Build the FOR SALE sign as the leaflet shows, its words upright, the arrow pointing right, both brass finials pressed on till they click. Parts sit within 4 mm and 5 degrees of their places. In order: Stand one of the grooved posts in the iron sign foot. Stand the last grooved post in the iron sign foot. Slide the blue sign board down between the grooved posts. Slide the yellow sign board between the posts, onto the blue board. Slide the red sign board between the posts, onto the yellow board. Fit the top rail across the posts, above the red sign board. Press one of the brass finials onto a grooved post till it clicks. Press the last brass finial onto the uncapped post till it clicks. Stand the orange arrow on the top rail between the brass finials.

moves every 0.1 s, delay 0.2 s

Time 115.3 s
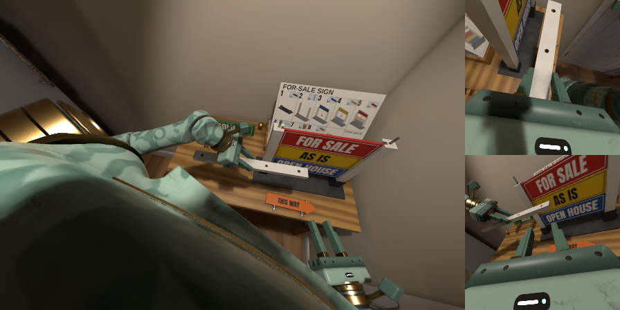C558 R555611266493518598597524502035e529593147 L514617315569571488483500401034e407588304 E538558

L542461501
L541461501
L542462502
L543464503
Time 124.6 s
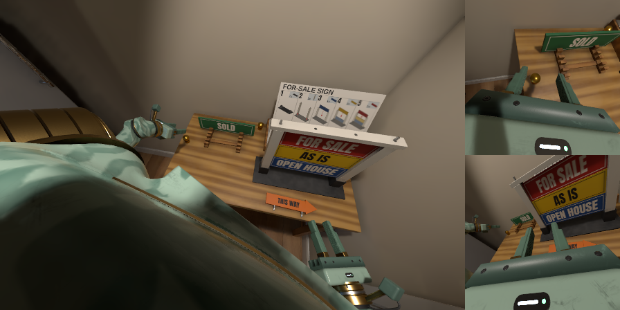C558 R555611266493518598597524502035e529593147 L430643379540567563585499447058e397591275 E538558

hold
hold
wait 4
L503510504500500500508
L506522508
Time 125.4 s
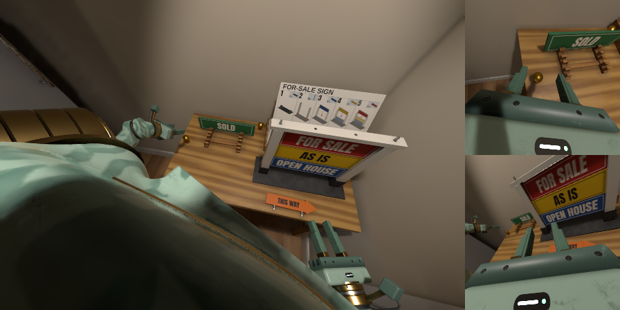C558 R555611266493518598597524502035e529593147 L429643379539566564586500448058e397591274 E538558

L508533513
L508539515
L508538514
L507534512
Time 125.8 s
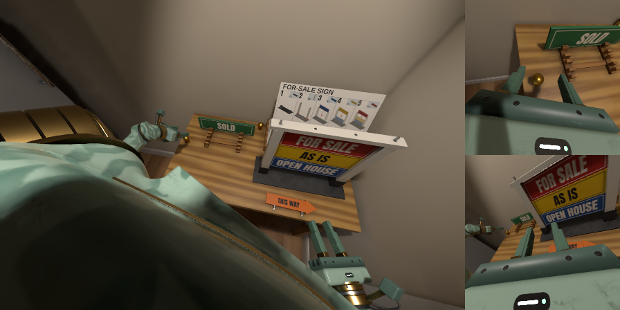C558 R555611266493518598597524502035e529593147 L432654383539566564586500448066e401594278 E538558

L505527508
L502521505
L500517501500500500500
L500514500
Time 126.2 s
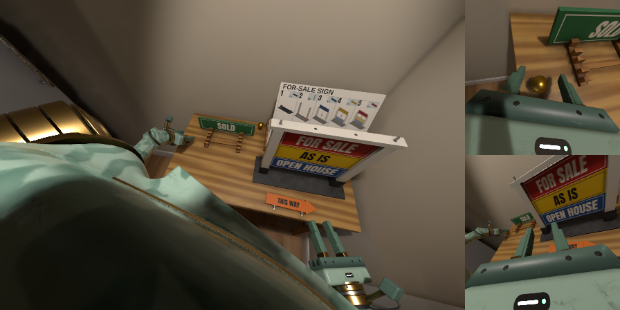C558 R555611266493518598597524502035e529593147 L434667387539566564586500449066e410598286 E538558

L501509500
L500503500
hold
L499499500500500500460
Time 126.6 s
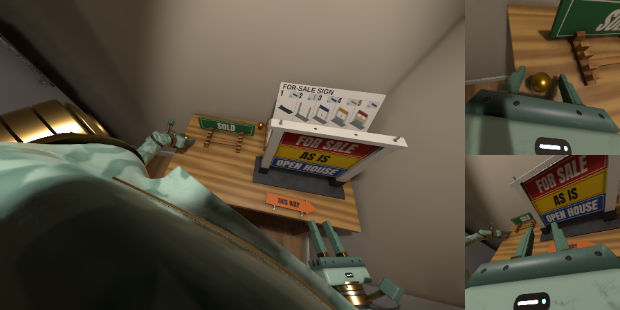C558 R555611266493518598597524502035e529593147 L434672388539566564586500448066e414600289 E538558

L500499500500500500460
L500499500500500500460
L500500500500500500490
L500500500500500500490
